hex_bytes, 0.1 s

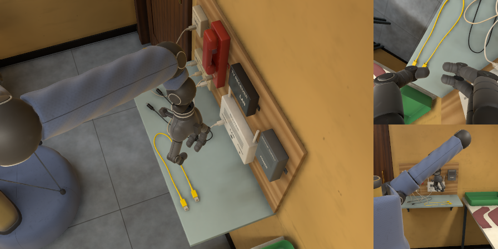R 7 1112 598, 8 98 -16, 60 8 79, 25, tips 0 -25 159, 15 23 160, -15 23 160. Base. Camera 1238, 0 85 53, 100 0 0

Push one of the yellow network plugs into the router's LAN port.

77378C8A283D83F924D58800800800800800800800800800800800800
